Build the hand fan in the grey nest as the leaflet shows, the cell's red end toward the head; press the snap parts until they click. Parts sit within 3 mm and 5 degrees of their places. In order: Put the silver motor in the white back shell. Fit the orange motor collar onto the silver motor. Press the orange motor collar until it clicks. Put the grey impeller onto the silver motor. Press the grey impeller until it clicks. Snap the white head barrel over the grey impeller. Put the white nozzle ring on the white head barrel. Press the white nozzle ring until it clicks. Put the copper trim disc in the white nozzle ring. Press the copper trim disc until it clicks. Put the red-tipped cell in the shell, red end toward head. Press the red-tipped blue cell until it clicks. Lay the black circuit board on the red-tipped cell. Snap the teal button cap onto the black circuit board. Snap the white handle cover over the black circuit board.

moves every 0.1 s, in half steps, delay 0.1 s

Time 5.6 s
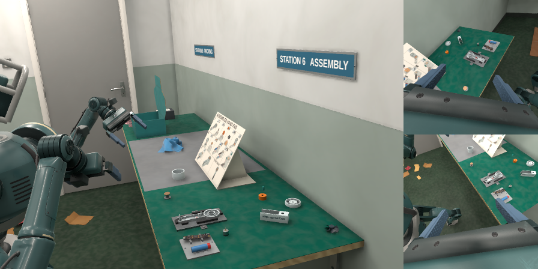C516 R423590477514568572599488492110e408604382 L427594592571558461433540438110e340620613

hold
B503501501
B509505505
B519511510
B528517514
B537522518
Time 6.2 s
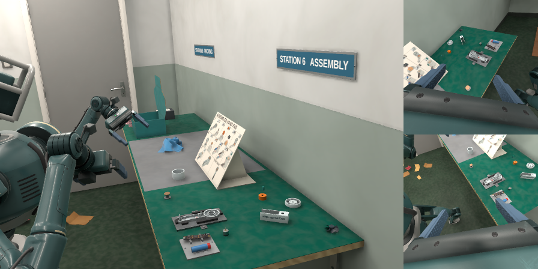C516 R430590483512567573599488495110e418604388 L432594599572558463434541437110e344620617

B544526522
B550529526
B553532528
B556534529
B557535529
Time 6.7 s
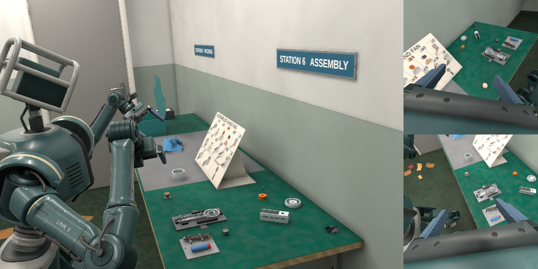C516 R457590509505568574599488504110e454604414 L447594624575558470441541431110e358620634

B558535529
B555533528
B551531527
B546528524
B540523520
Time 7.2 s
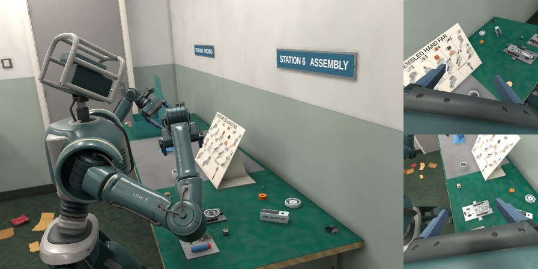C516 R480590537498568574598488514110e484604439 L460594651578558477447540425110e369620650

B533519517
B524514513
B515509508
hold
hold
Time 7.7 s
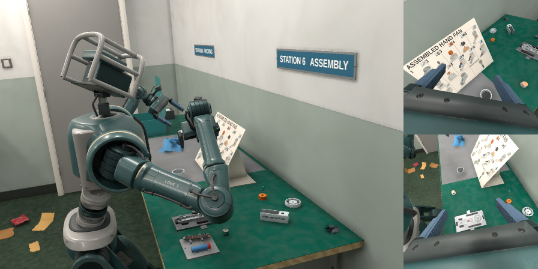C516 R492590553494568573598488519110e502604457 L465594666579558481451540423110e376620662

hold
hold
hold
hold
hold
R506516495497506499460
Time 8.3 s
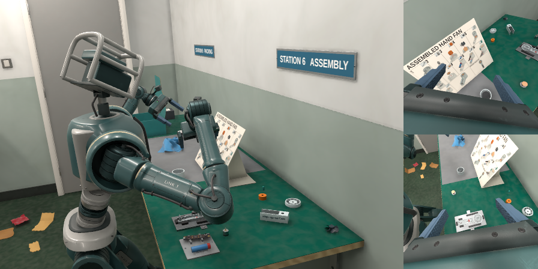C516 R491590552494568574598488519110e502604457 L465594665579558481451540423110e376620662

R512534488494514501460
R516552479490524503460
R523566474486530502460
R525574473484532503460
R526578470485534505461
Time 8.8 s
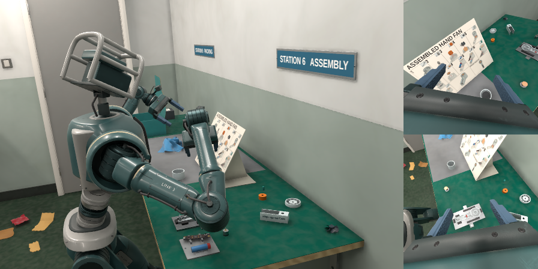C516 R496603548507574567600490501077e497608450 L465594665579558481451540423110e376620662

R525576468486536507500
R525576468486536507500
R524576471486534507500
R524576471486532507500
R521574470488534508500
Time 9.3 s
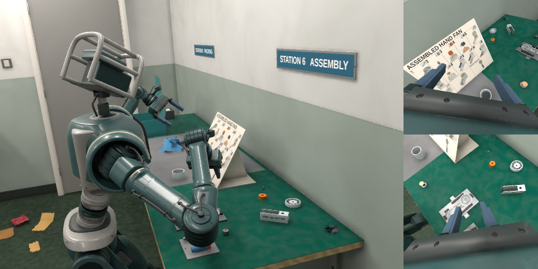C516 R503624540521583552595495469043e490612443 L465594665579558481451540423110e376620662

R521570470489534510500
R518564473489534510500
R516556477489532510500
R513550481490532511500
R511546481490532511500
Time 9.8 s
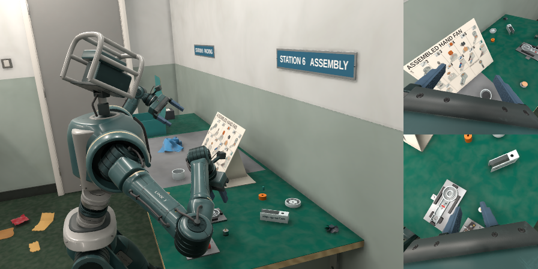C516 R508641532527589536581499442043e486617442 L465594665579558481451540423110e376620662

R513550481493522508500
R514556482497510504500
R511552486
R505540491
R501524497500500500500
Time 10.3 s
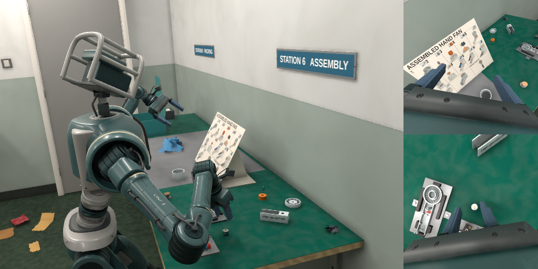C516 R511655528527592529573500431043e482620440 L465594665579558481451540423110e376620662

hold
hold
R500500500
hold
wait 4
R502512499500502500488
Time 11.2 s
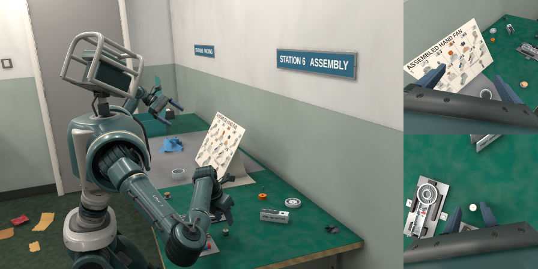C516 R511657528527592529573500431043e481620439 L465594665579558481451540423110e376620662

R504522498
R503528496
R501530497
R500528500
R498524501
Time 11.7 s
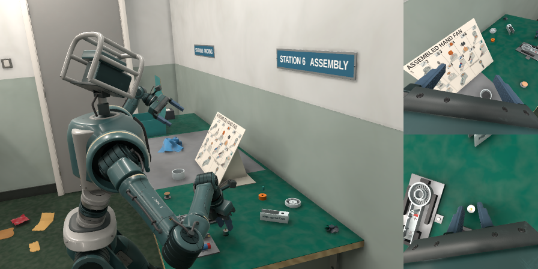C516 R511664527527592528572500431031e479622439 L465594665579558481451540423110e376620662

R500514500
hold
hold
R500500500500500500482
hold
hold
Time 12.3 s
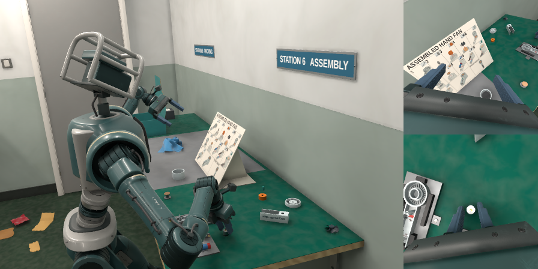C516 R511666527527592528572500431025e479623439 L465594665579558481451540423110e376620662

hold
hold
hold
R500486500500500500493
R500470504500500500504
R492458521500498500500
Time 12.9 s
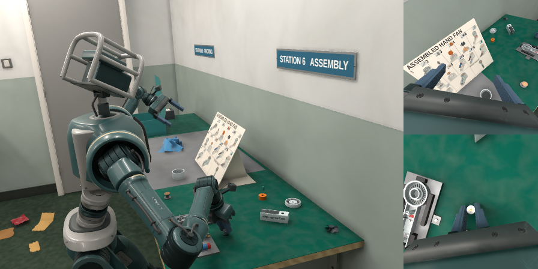C516 R511664527527592528572500431019e480622439 L465594665579558481451540423110e376620662

R485458543500494500500
R477468562498482501500
R472480576498472501500
R469488584500468500500
R466494587502468499500
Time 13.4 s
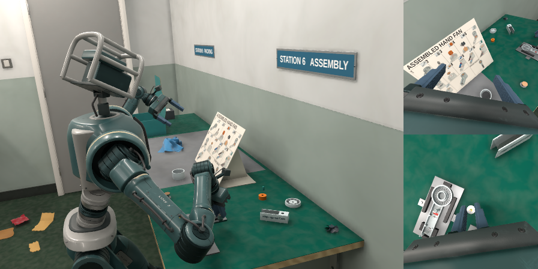C516 R506656542522592531582500443019e489627455 L465594665579558481451540423110e376620662

R470500581501472502500
R476504567501478502500
R483510544502488499500
R490516525
R496514511
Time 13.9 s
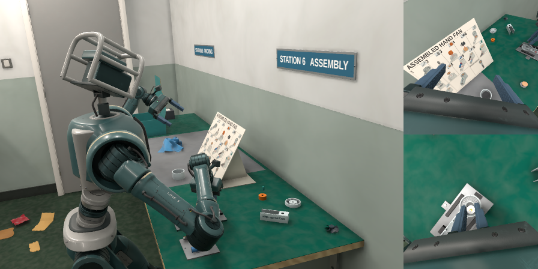C516 R499657560516592535591500460019e493631469 L465594665579558481451540423110e376620662

R497508504
hold
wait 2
R502500499
hold
hold
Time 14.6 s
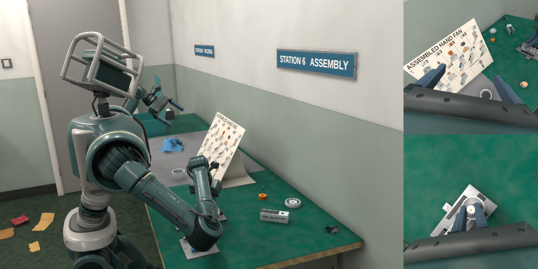C516 R499659560516592536591500459019e492631469 L465594665579558481451540423110e376620662

hold
R502502499
R504504498
R504510498
R502516499
R500516500
R500512500
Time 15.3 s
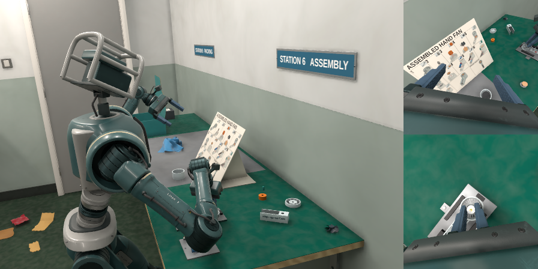C516 R500661560516592536591500459019e491632468 L465594665579558481451540423110e376620662

R500510500
R499510498
hold
R500502500
hold
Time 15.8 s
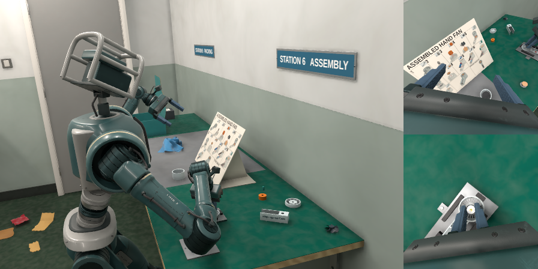C516 R500663560516592536591500459019e491632468 L465594665579558481451540423110e376620662

hold
R500500500500500500511
hold
hold
hold
hold
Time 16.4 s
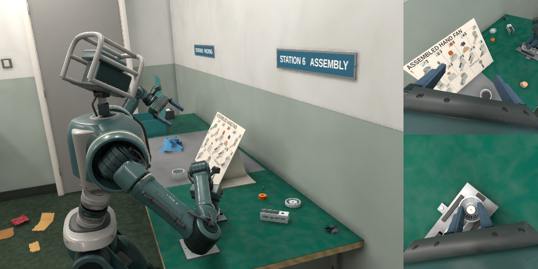C516 R500663560516592536591500459030e491632468 L465594665579558481451540423110e376620662

hold
R500484500
R504466503
R523456516
R545456529500502500525
R568468541500510500500
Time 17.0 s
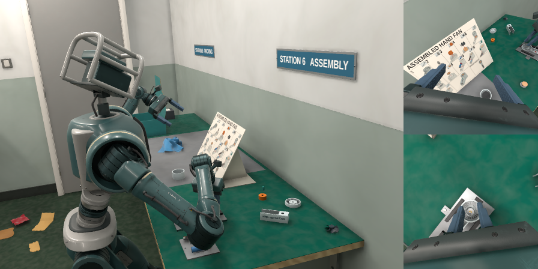C516 R505655563516592536591500459034e495629472 L465594665579558481451540423110e376620662

R583482549502518499500
R590492554502522499500
R591498556501520497500
R594498557501518497500
R596500556503518496500
